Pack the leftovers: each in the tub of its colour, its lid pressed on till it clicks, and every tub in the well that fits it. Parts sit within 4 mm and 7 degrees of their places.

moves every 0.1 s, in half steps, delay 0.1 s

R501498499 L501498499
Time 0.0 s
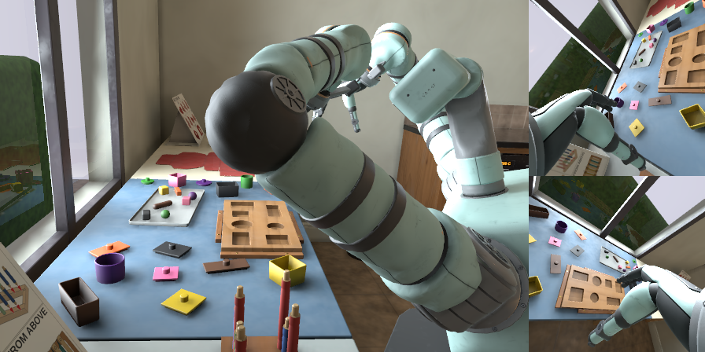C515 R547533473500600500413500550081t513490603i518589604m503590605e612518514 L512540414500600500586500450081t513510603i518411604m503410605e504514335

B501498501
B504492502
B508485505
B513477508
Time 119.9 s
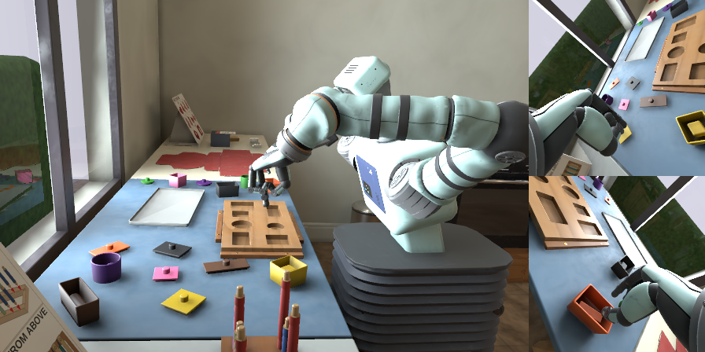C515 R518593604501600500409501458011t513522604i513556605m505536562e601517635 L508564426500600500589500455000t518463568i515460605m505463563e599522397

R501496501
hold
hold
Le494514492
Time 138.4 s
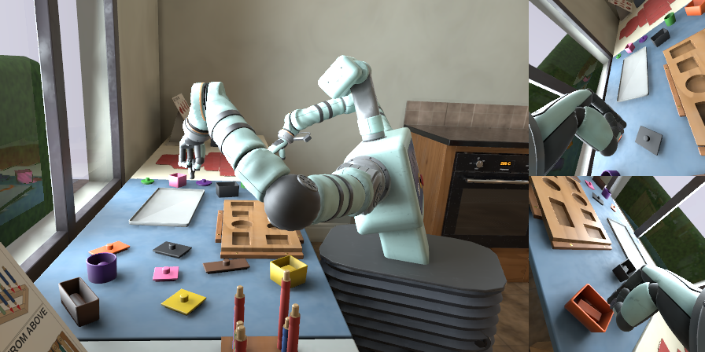C515 R519593605500600500414500450000t518537567i514540605m505537562e606529637 L466565469500600500562500421000t518463568i514459605m505463563e519554399

R501498499500500500500
hold
hold
R501500504494508508500
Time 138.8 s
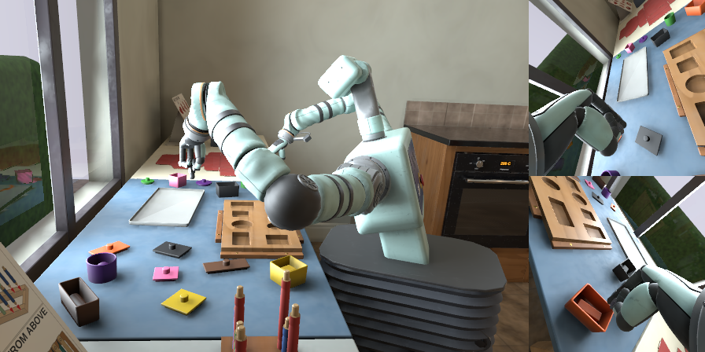C515 R518594605500600500413500450000t518537567i514540605m505537562e605529637 L465565469500600500562500421000t518463568i514459605m505463563e519554399

R500506508489516520500
R499510510489518523500
R494510511489518523500
R492512511489520523500
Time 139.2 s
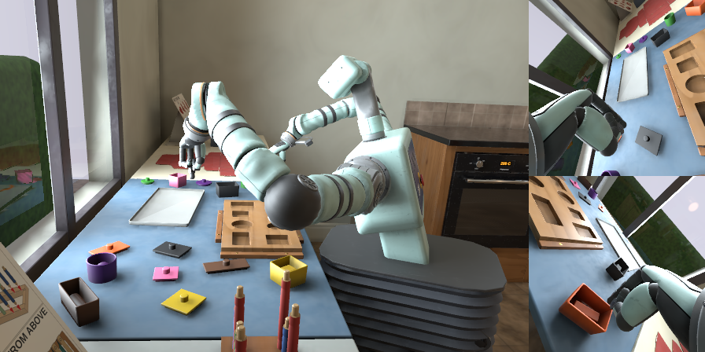C515 R517595606489599494410487459000t518537567i514540605m505537562e610533639 L466565469500600500562500421000t518463568i514459605m505463563e519554399

R492514511489520523500
R494510508492516523500
R499508507494514520500
R500508506494514517500
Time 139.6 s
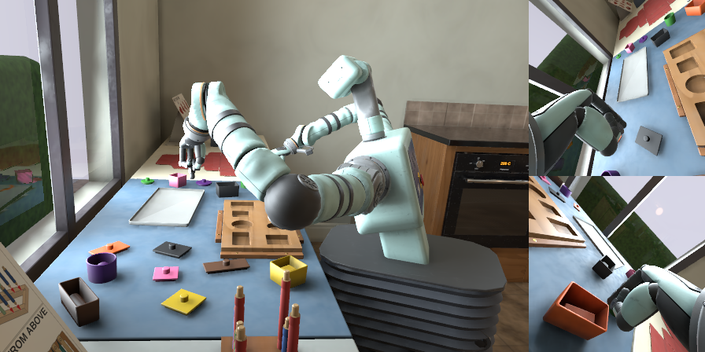C515 R515598608471595489409469474000t518537567i514540605m505537562e613536641 L465565469500600500562500421000t518463568i514459605m505463563e519554399

R500506506496514518500
R500504506494514520500
R500508503497508514500
R501514501499502507500
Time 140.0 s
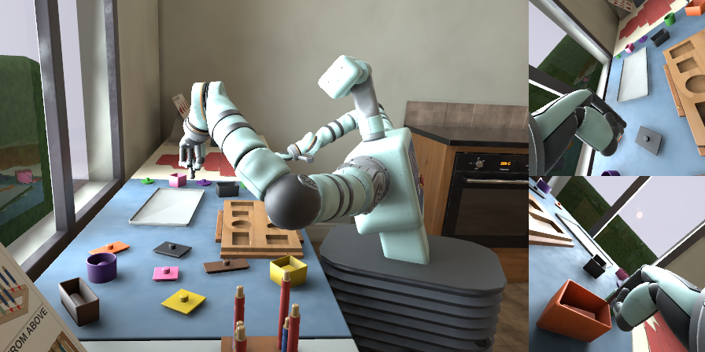C515 R514601609457590489412456485000t518537567i514540605m505537562e616541642 L466565469500600500562500421000t518463568i514459605m505463563e519554399

R503518500
R501520499
R501520499
R503518500
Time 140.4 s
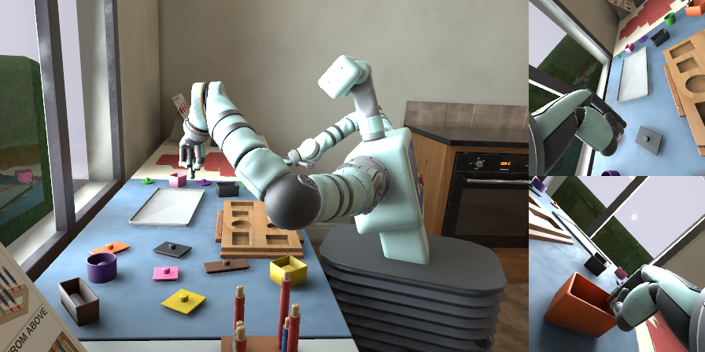C515 R513605609454588489413453486000t518537567i514540605m505537562e613542642 L466565469500600500562500421000t518463568i514459605m505463563e519554399

R503514500
hold
R501510501
R504510501
